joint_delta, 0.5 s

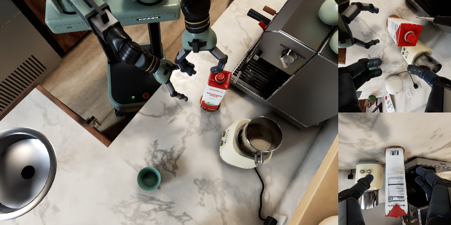R joints -32 92 54 39 -50 -141, 524 269 125, 30 76 -57, -93 36 -1, 93, tips 0 -56 145, 12 54 147, -12 55 147. L joints 12 122 104 -3 -100 -125, 571 293 305, 35 13 -93, 33 91 26, 49, tips 0 33 129, 12 -33 130, -12 -32 130. Torso joints 672. Camera 880 162 894, -31 3 -95, 13 99 -1

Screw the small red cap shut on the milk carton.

done
